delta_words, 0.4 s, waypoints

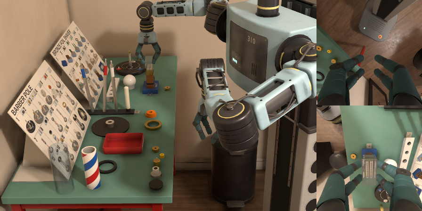R -80 751 1857, 0 100 -1, -100 0 3, 27, tips 19 -21 131, 19 22 131, -19 22 130, -19 -22 131. L 128 748 1205, 0 100 0, 75 0 -66, 22, tips 19 19 131, 19 -20 131, -19 -19 131, -19 19 131. Base. Camera 906, -2 47 88, 100 5 0

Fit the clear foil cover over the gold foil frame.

R right 1 down 1 away 20 tipaway 1 close 15t500506498i500490497m500490497r500510497 L right 0 open 1t500501500i500500500m500500500r500499500 B500500500
